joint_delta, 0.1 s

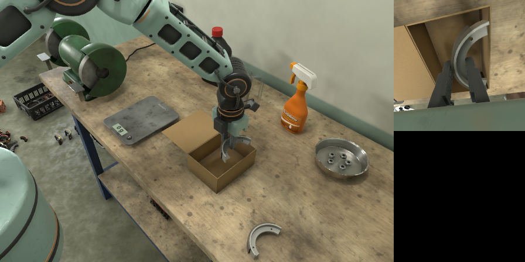R joints 60 55 -14 81 18 45 -35, 272 -606 83, 2 -3 -100, -71 -71 0, 20. Torso joints 278. Camera -323 -549 704, 73 4 -69, 5 -100 -1

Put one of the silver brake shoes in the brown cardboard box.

R502508503498501494496480
